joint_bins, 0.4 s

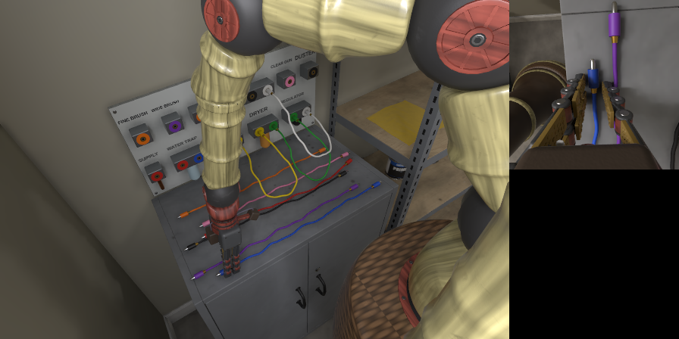R joints -34 28 53 85 35 16 -99, 409 306 22, -8 14 -99, 99 15 -6, 23. Torso joints 466. Base. Camera -45 309 781, 71 -19 -68, -36 -93 -11

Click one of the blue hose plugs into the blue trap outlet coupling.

129 128 128 127 129 129 127 20 128 128 128 128
